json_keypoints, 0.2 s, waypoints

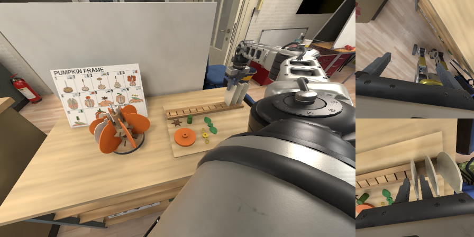R 277 -733 140, 0 0 -100, -57 -82 0, 24. L 280 250 302, 0 0 -100, 0 -100 0, 110. Base. Head -48 45. Camera 95 -60 508, 47 -52 -71, -74 -67 0
{"right": {"points": [277.1, -732.8, 260.2, 290.0, -715.1, 140.2, 264.8, -751.4, 140.2]}, "left": {"points": [280.0, 249.6, 422.1, 280.0, 184.6, 302.1, 280.0, 314.6, 302.2]}, "base": [0.0, 0.0, 0.000], "head": [-0.836, 0.787]}

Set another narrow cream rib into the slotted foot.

{"right": {"points": [277.7, -732.3, 261.0, 283.9, -724.2, 141.0, 271.9, -741.3, 141.1]}, "left": {"points": [279.8, 249.5, 422.2, 279.8, 184.5, 302.2, 279.8, 314.5, 302.2]}}
